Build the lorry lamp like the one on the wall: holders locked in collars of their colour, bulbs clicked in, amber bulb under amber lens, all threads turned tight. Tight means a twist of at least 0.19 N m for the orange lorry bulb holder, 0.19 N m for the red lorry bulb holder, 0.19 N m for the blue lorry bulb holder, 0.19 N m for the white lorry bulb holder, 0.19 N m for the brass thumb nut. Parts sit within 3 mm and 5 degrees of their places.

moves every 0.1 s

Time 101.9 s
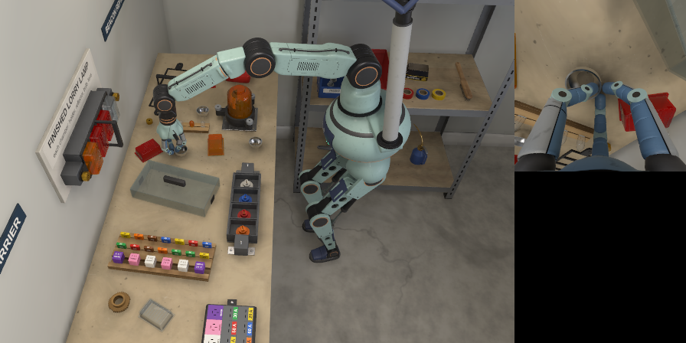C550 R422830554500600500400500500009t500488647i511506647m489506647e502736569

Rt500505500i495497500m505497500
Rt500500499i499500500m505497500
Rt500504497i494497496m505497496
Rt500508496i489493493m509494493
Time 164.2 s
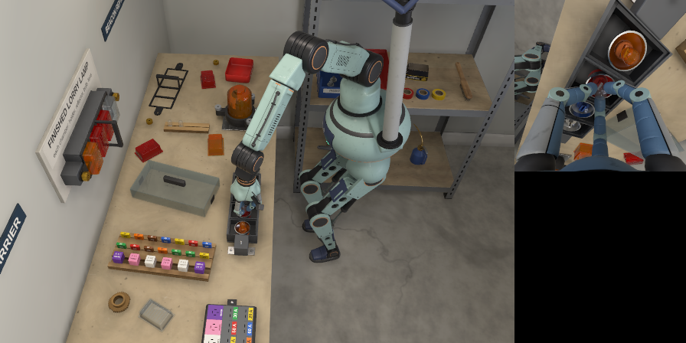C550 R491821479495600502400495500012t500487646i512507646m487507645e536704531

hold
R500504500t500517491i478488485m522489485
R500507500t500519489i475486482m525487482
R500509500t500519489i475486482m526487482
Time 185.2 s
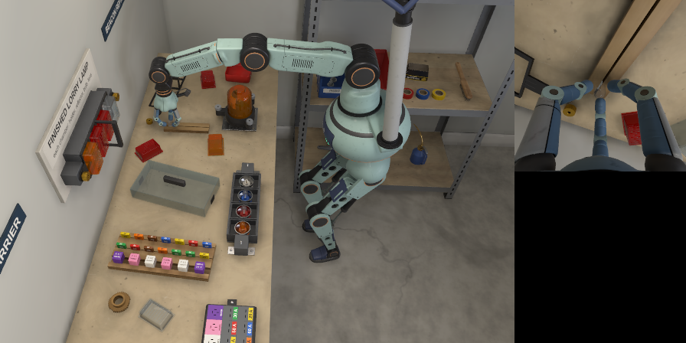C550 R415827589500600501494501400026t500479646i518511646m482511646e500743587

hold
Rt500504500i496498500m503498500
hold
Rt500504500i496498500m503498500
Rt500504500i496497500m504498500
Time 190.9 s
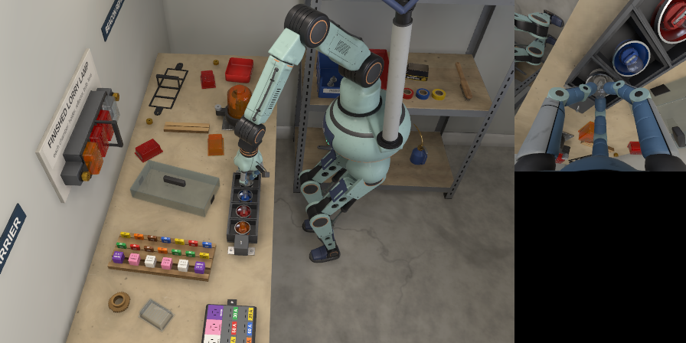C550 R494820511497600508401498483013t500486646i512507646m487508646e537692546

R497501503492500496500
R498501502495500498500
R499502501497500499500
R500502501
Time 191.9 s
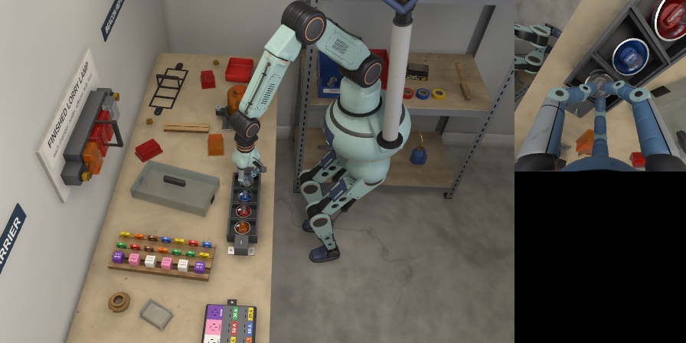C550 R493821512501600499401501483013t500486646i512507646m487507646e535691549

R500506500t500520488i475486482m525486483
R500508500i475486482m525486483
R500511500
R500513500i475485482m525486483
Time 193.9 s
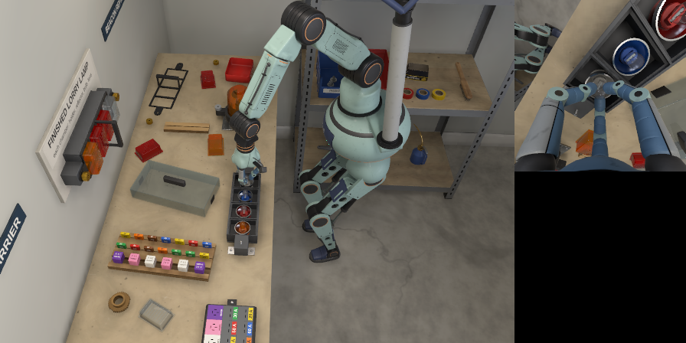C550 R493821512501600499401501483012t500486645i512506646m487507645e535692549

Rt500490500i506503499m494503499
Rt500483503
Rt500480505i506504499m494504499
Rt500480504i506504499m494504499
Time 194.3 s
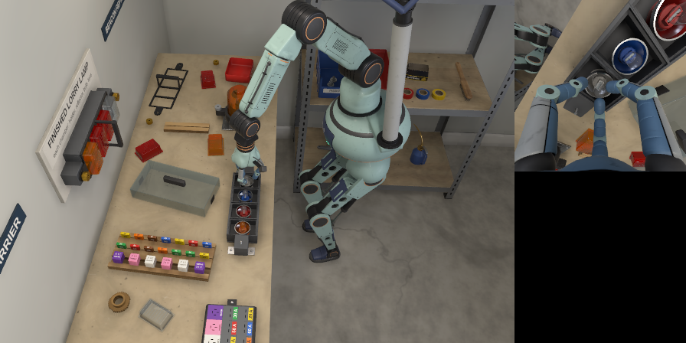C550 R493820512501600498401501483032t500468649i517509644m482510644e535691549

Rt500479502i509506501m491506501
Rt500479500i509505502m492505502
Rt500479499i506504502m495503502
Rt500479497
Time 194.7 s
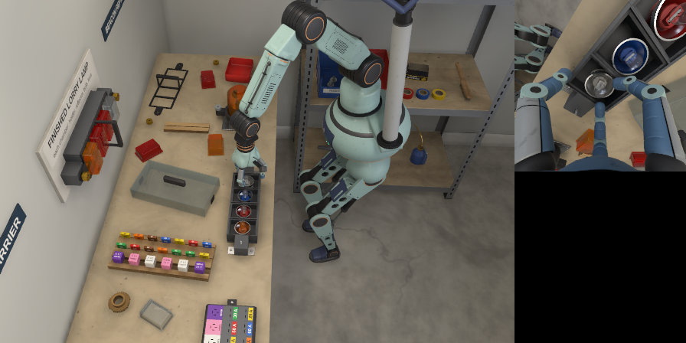C550 R493820512501600498401501483063t500441650i526515646m474515646e535691549

Rt500483498i501501501m500501501
Rt500488498
Rt500492499
Rt500492499
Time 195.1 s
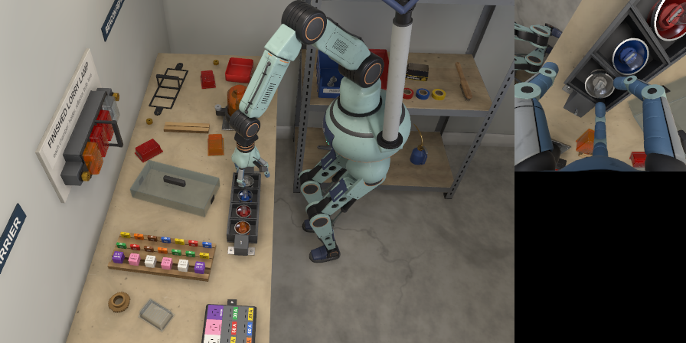C550 R493820512501600498401501483074t500426647i527515647m474515647e535691549

Rt500495499
R500501500t500495499
R500503500t500495499
hold
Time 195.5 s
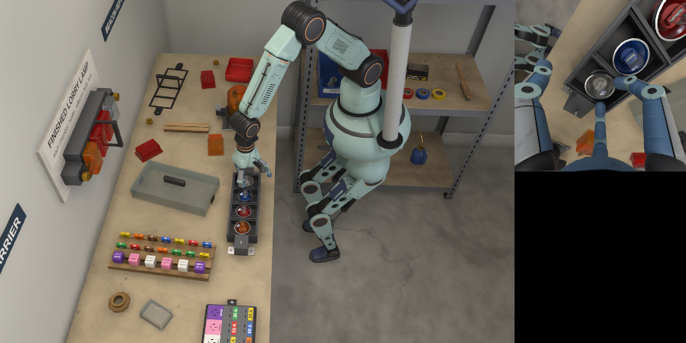C550 R493821512501600498401501483080t500417646i527515647m474515647e535691549

Rt500495498
R500499500t500495498
R500496500t500495498
R500488500
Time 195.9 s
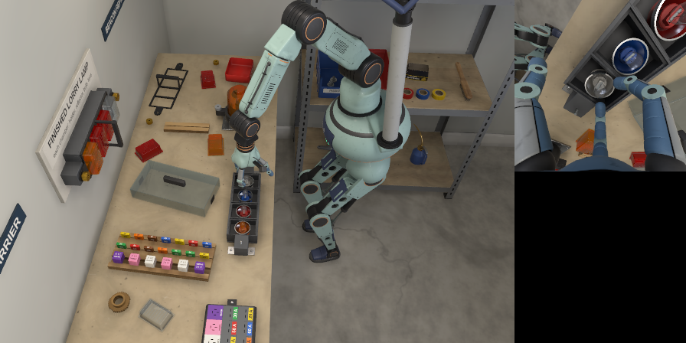C550 R493820512501600499401501483084t500412644i527515647m474515647e535691549

R499481502500498500500t500497499
R493480510500489500500t500497499
R487483519501478500500t500496499
R482488524501472500500t500496498
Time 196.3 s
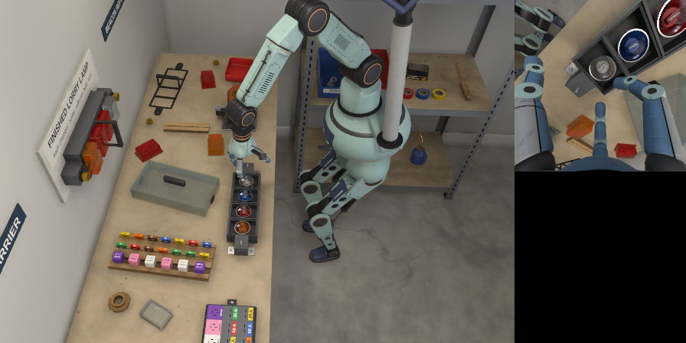C550 R489812517501600499408501462087t500407642i527515647m474515647e537687554

R481494526501470500500t500496498
R481497527500469500500t500498499
R481498528500468500500
R480498528501469501500
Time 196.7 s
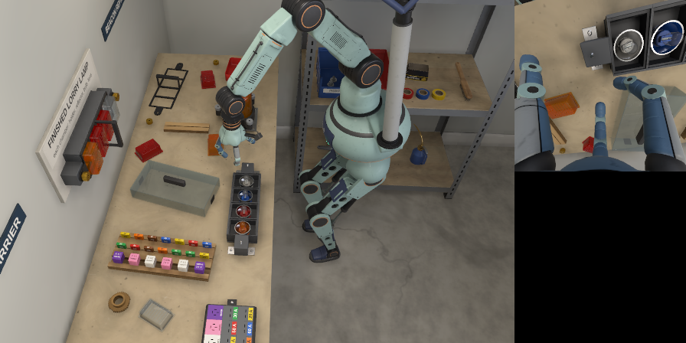C550 R481810529501600499435500424089t500404641i527515647m474515647e535687559

R480499527501469501500t500499499
R481501526501469500500
R481503527501468500500t500501500
R481503527500468500500t500501500
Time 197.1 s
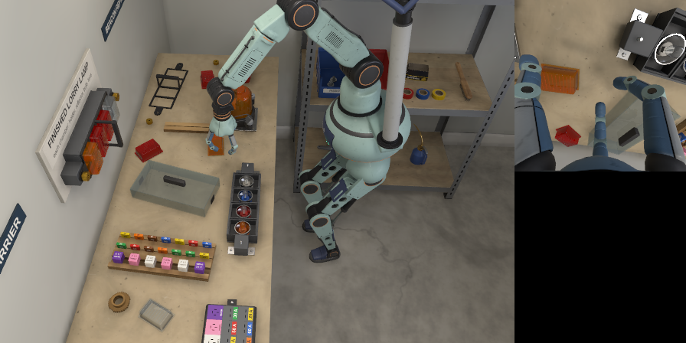C550 R472811541501600500477500403088t500404641i527515647m474515647e531688564

R481504528500470501500t500499500
R480507528500478501500
R481511527501485500500t500499500
R486515519501492500500t500501501
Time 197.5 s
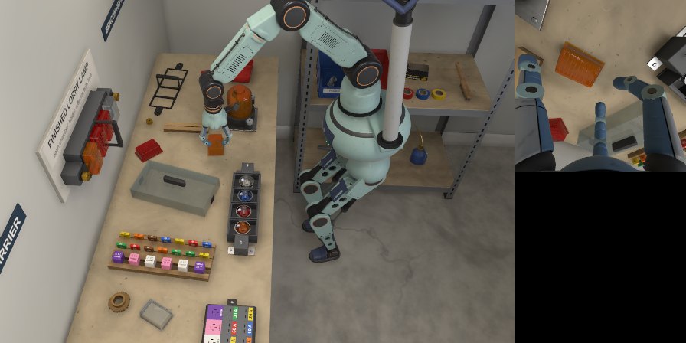C550 R465814551501600500505500400089t500403640i527515647m474515647e526692569

R493516510
R498511503t500500499
Rt500499499
Rt500501500
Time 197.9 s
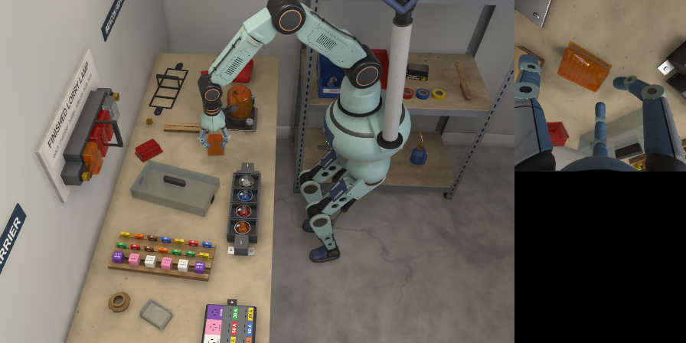C550 R463818554500600500507500400089t500404640i527515647m474515647e523695570

Rt500500501
hold
hold
Rt500502501
Rt500501500
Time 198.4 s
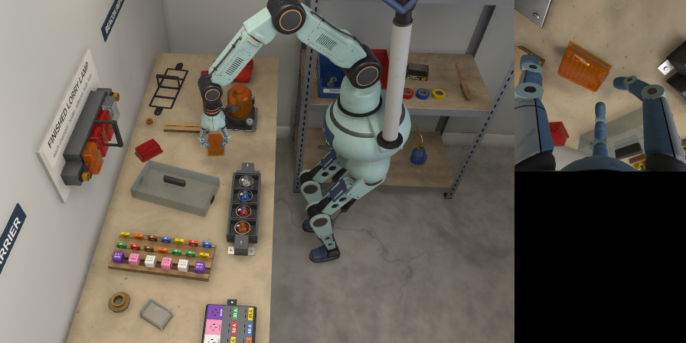C550 R463818554500600500507500400088t500405641i527515647m474515647e523695569

hold
Rt500498499
R499501500
R499508499500501500500
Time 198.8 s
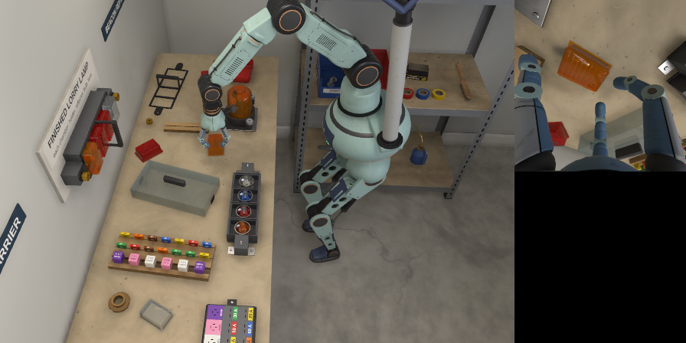C550 R463819554500600500507500400089t500403640i527515647m474515647e523695569

R499516499t500501500
R499520499
R500520499499501500500
R500517500t500499500
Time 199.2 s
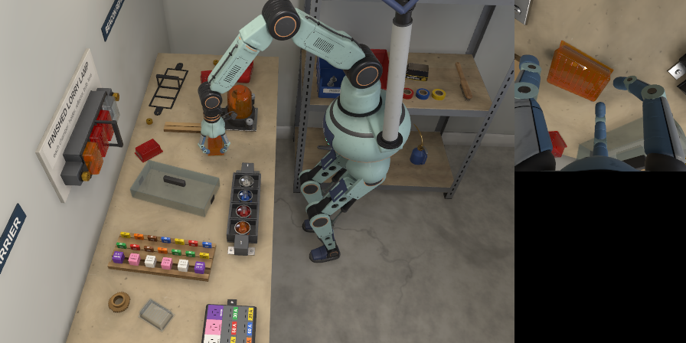C550 R463827553500600500505500400089t500404640i527515647m474515647e520700569

R501512500
R500506500
Rt500502501
Rt500501500
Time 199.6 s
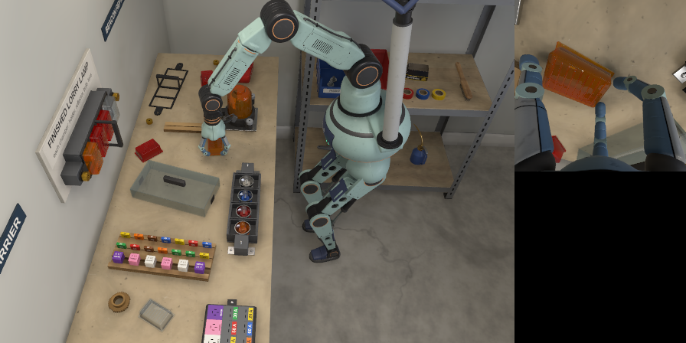C550 R463829553500600499505499400088t500405641i527515647m474515647e518701568

Rt500501500
Rt500503502i496498501m504498501
Rt500505502m503498501
Rt500504501m503498501
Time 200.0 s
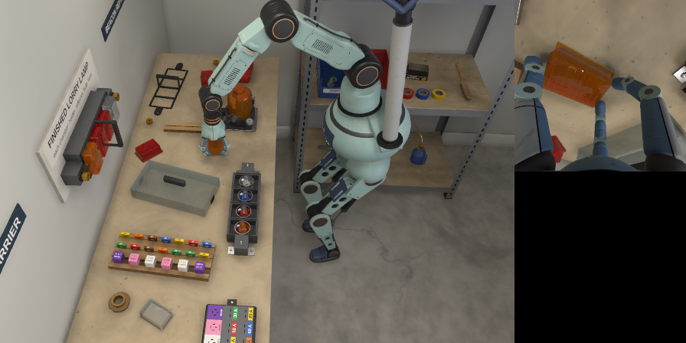C550 R463829553500600499505499400081t500409643i524514648m476514648e518701568

Rt500502500i496497500m504497500
Rt500506502i495497500m505497500
Rt500508503i495497500m505497500
Rt500508503i494497499m506497499
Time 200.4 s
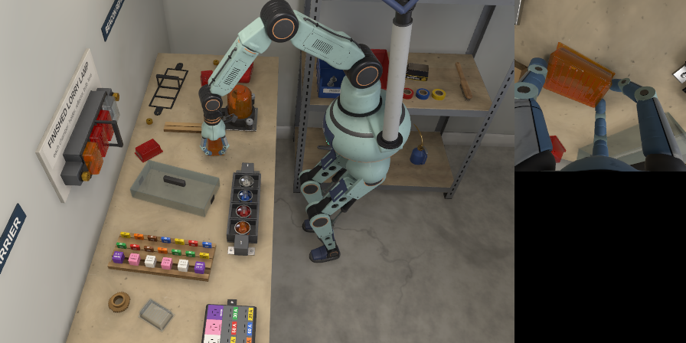C550 R463829553500600500505500400072t500414644i520512648m480512648e518701568

R500501500t500509502i494496498m506496498
Rt500509502i493495497m507494497
Rt500511503i493493496m506492496
Rt500516505i494492497m506491497
Ri495491496m505490496
Ri496490496
R500499499
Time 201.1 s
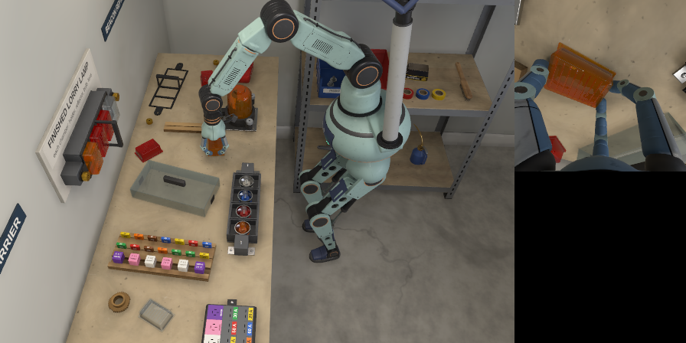C550 R463830553500600500505500400067t500417644i517511647m482512647e518701568

R500491499500498500500
R501482497500496500500
R505472489500489501500
R509467479501482500500
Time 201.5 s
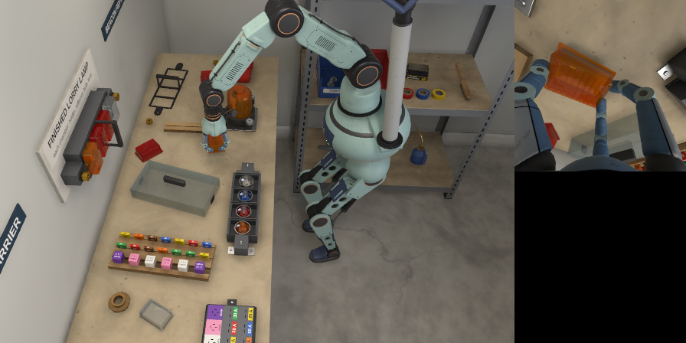C550 R464820550499600500517500402068t500417644i517511647m482512647e522697568

R512469469501479500500
R514475463500478500500
R516480459500477500500
R517484457500478499500
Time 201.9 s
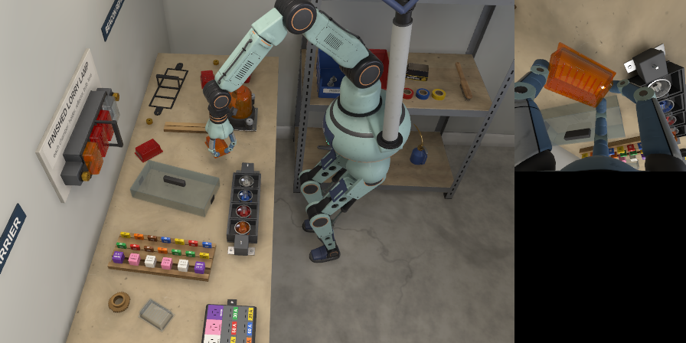C550 R469811536499600500545500411068t500417644i517511647m482512647e529691562

R517487456500478499500
R517490456500478500500
R518492455500477500500
R518494456500478499500
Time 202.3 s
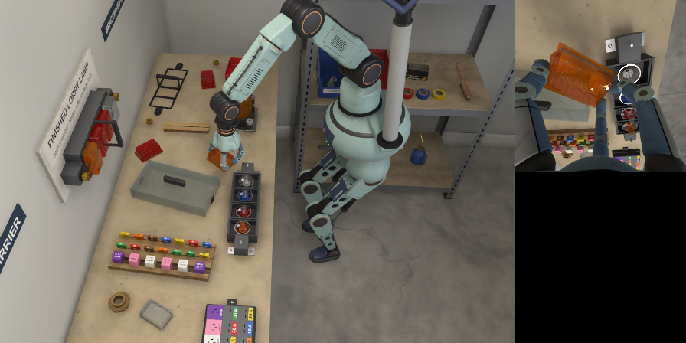C550 R477806517500600501572501431068t500417644i517511647m482512647e534689555

R518495455499478499500
R517496455499478500500
R517497455500478500500
R518498455500478500500
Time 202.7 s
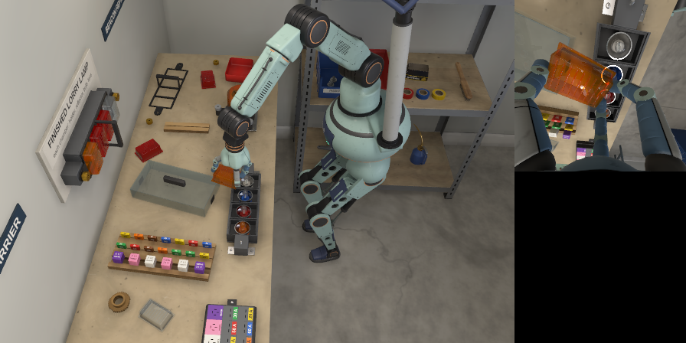C550 R486804495500600501593500462068t500417644i517511647m482512647e537692546

R518500455499478500500
R518501455499478500500
R518503454500482500500
R518505454500488500500
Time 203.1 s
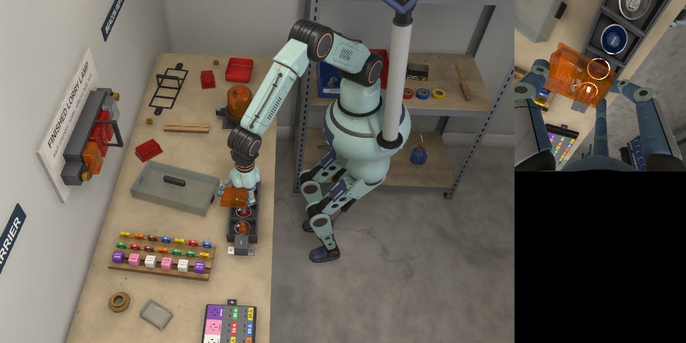C550 R493805475500600501600500491068t500417644i517511647m482512647e539697535

R517510455499494500500
R515515461499498500500
R509519478
R503519493
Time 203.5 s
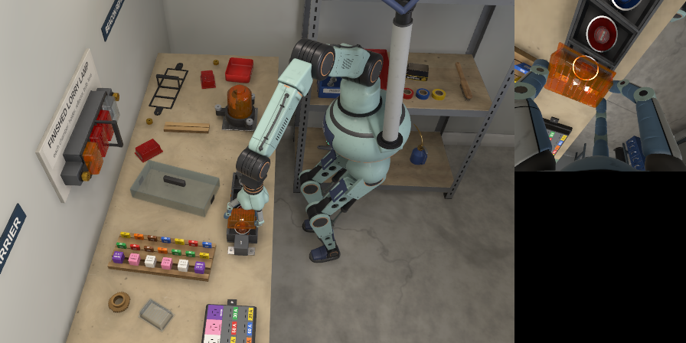C550 R499811462500600500600500494067t500417644i517511647m482512647e541706525

R500512500
hold
hold
hold
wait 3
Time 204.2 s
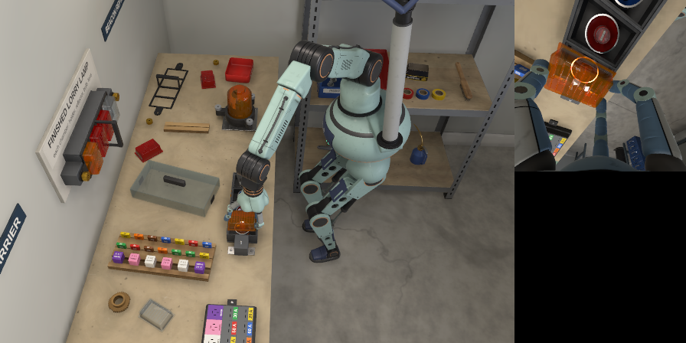C550 R499814462500600500600500494067t500417644i517511647m482512647e540707525

R500504500496501497500
R500509499493502495500
R499510500495501496500
R500508500
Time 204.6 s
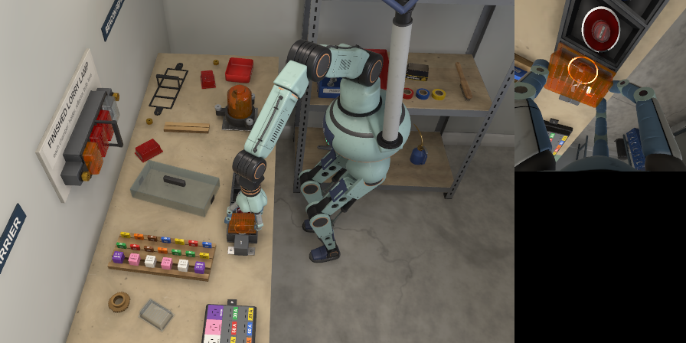C550 R499817462504600494600495492067t500417644i517511647m482512647e538708526

R499504501499500500500
R498501502
R498502502502500501500
R500503500504500502500
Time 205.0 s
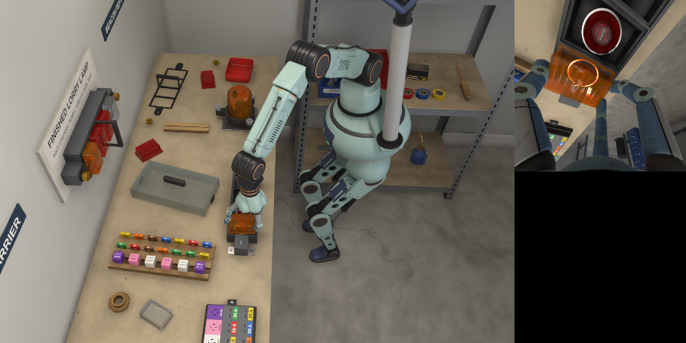C550 R498818462504600494600495493068t500417644i517512647m482512647e538708526

R501504498504500503500
R501504498504500503500
R501503498503500502500
R500502499502500501500
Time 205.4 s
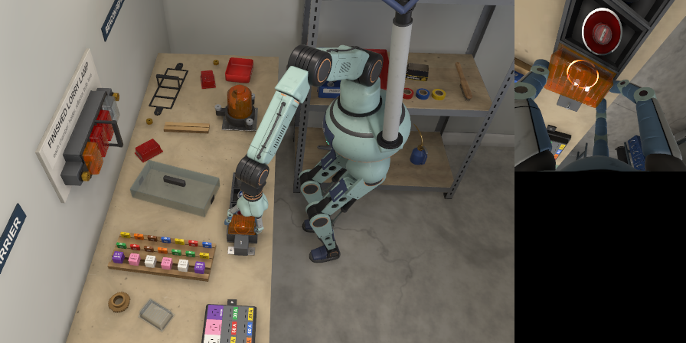C550 R499820462501600499600499493068t500417644i517512647m482512647e539710523

R500502500
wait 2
Rt500498500i504502499m496502499
Rt500501501m496501499
Rt500503502i504501499m496501499
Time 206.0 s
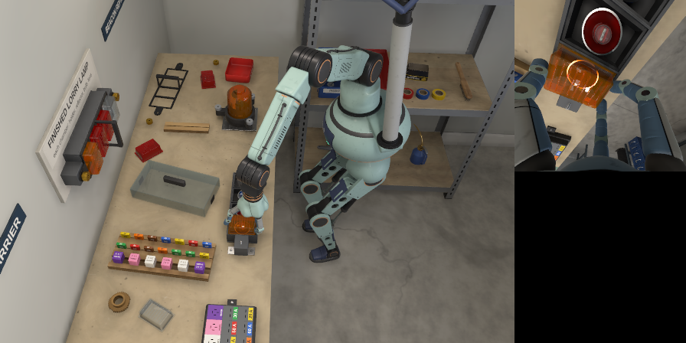C550 R499820462500600500600500492071t500415644i518513646m481513647e539711523

Rt500504503i505500500m494500500
Rt500505503i506500500m493500500
Rt500503502i508501501m491501501
Rt500498500i508502502m492502502
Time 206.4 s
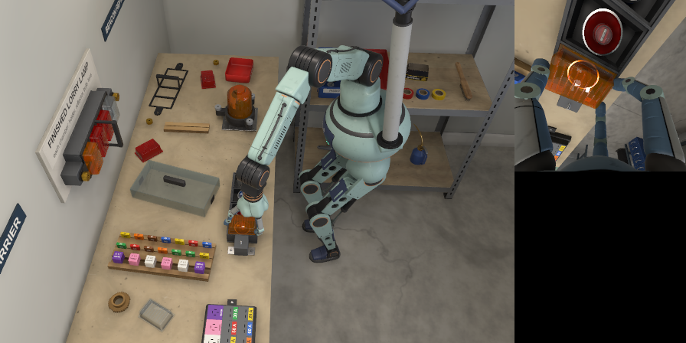C550 R498820462500600500600500493080t500415645i525515646m474515646e539710523

hold
Rt500490495i498501500m505500500
Rt500488493
Rt500489493m505499499
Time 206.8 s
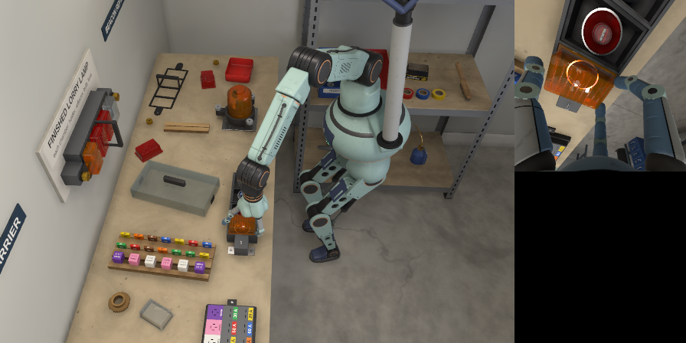C550 R499820462500600500600500493088t500408642i528516647m472516648e539711523

Rt500496498m501499499
Rt500501502i500499500
R502499499t500502502
R503496499t500502501
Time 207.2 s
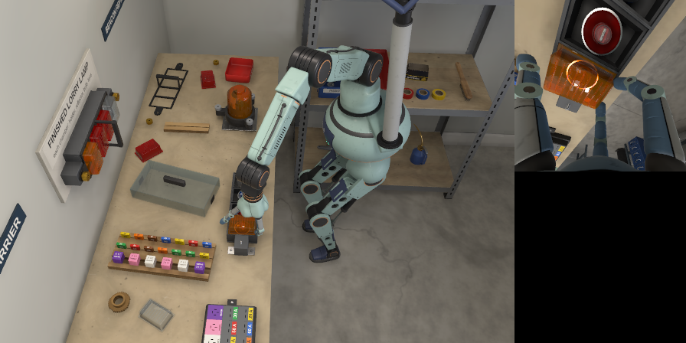C550 R499820461500600500600500493089t500402640i526516647m475515647e539711523

R503488500t500502501m499500500
R500481502500501500500t500501500
R492478512500503500500
R484479525500506500500t500499500
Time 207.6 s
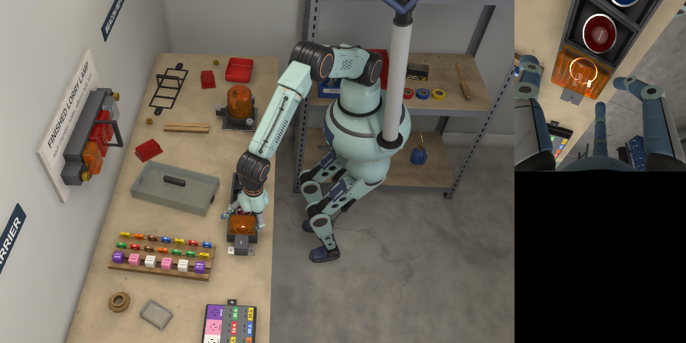C550 R498813463500600500600500491088t500404640i526516647m474515647e540706526

R480483537500509500500
R480487545500511500500t500501500
R481489550501512500500t500502501
R482490551501512500500
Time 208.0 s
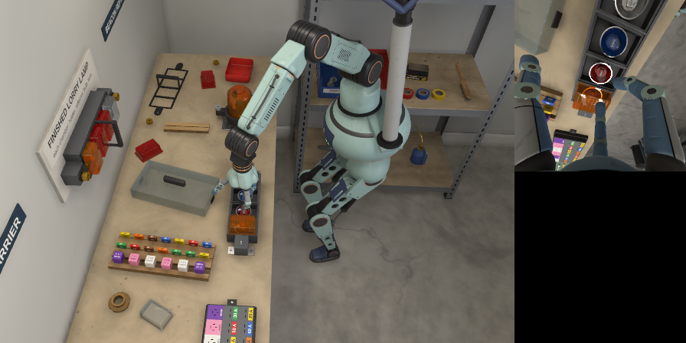C550 R490807482500600500597500475088t500405641i526516647m474515647e538697537

R483491550500511500500t500499500
R483492551500511500500
R484493551501512500500
R484493551501512500500t500501500
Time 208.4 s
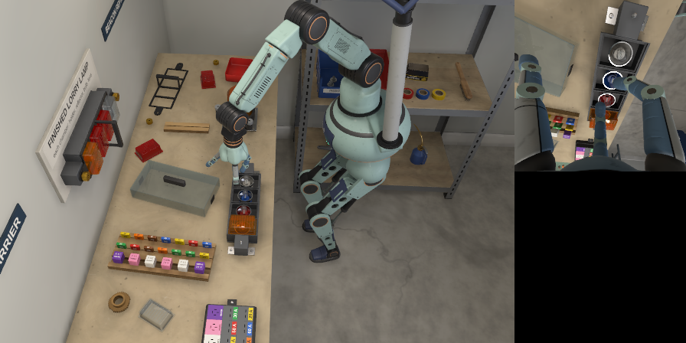C550 R482803504500600499591500459089t500404640i526516647m474515647e537690549

R484493552501512500500
R485493552501512500500
R486494552501511500500t500499500
R485494552500511500500
